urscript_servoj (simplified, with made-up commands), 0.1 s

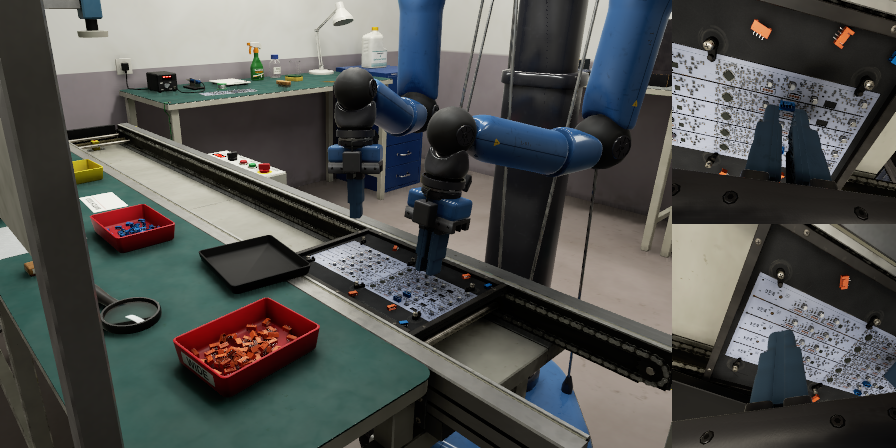R joints -10 -10 122 6 -105 -16, 384 -142 860, 11 11 -99, -46 89 5, 0. L joints -28 1 104 -1 -98 20, 421 39 817, 11 -4 -99, 13 99 -3, 11. Torso joints 692. Base. Camera 1154 443 1215, -72 -59 -37, -64 77 0
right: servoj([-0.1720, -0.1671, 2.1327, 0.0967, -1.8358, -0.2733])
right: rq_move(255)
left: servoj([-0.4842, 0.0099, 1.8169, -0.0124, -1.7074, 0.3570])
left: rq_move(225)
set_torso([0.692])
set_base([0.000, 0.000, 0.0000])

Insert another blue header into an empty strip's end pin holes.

right: servoj([-0.2209, -0.1540, 2.1298, -0.0087, -1.8726, -0.5563])
right: rq_move(254)
left: servoj([-0.4888, 0.0074, 1.7964, -0.0340, -1.6851, 0.3134])
left: rq_move(254)
set_base([0.000, 0.000, 0.0001])
